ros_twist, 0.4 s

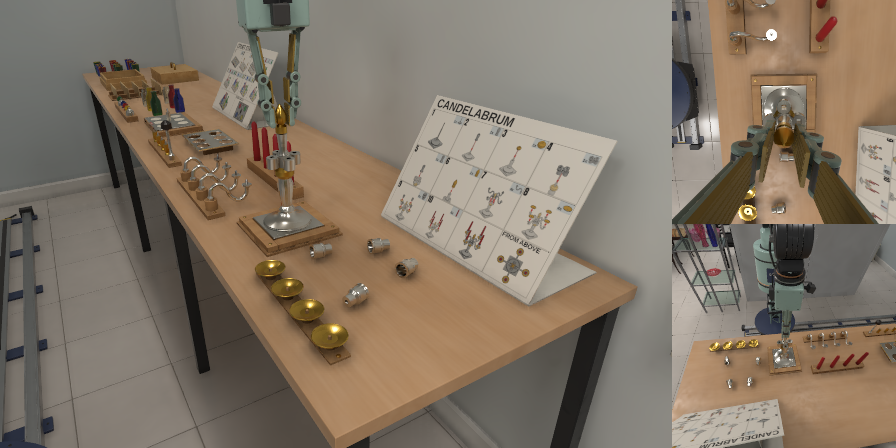R 800 -12 263, 0 -1 -100, 99 -15 0, 25. Base. Camera 412 -921 507, 44 78 -45, 87 -50 -2

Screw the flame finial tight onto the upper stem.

twist: {linear: {x: 0.000, y: 0.000, z: 0.000}, angular: {x: 0.01, y: 0.00, z: -1.52}}
gripper: {position: 0.000}
cmd_vel: {linear: {x: 0.000, y: 0.000}, angular: {z: 0.000}}
